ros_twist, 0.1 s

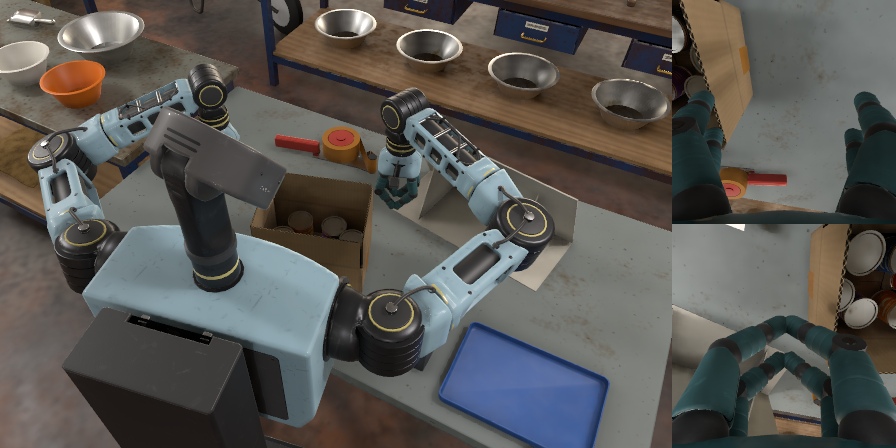R 496 -158 1010, 0 0 -100, -9 100 0, 0, tips 19 -3 130, 19 6 131, -19 5 130, -19 -4 130. L 463 220 1011, 0 0 -100, -9 100 0, 112, tips 19 66 131, 19 -66 131, -19 -66 131, -19 67 131. Base. Camera -348 -300 1839, 65 21 -73, 30 -95 -1

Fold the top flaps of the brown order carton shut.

right_twist: {linear: {x: 0.005, y: 0.016, z: -0.106}, angular: {x: 0.00, y: 0.01, z: 0.04}}
right_gripper: {position: 0.000}
right_thumb: {thumb_x: 0.000, thumb_y: 0.000, thumb_z: 0.000}
right_index: {index_x: 0.000, index_y: 0.000, index_z: 0.000}
right_middle: {middle_x: 0.000, middle_y: 0.000, middle_z: 0.000}
right_ring: {ring_x: 0.000, ring_y: 0.000, ring_z: 0.000}
left_twist: {linear: {x: -0.002, y: 0.020, z: -0.106}, angular: {x: 0.00, y: 0.01, z: 0.04}}
left_gripper: {position: 0.111}
left_thumb: {thumb_x: 0.000, thumb_y: 0.000, thumb_z: 0.000}
left_index: {index_x: 0.000, index_y: 0.000, index_z: 0.000}
left_middle: {middle_x: 0.000, middle_y: 0.000, middle_z: 0.000}
left_ring: {ring_x: 0.000, ring_y: 0.000, ring_z: 0.000}
cmd_vel: {linear: {x: 0.000, y: 0.000}, angular: {z: 0.00}}
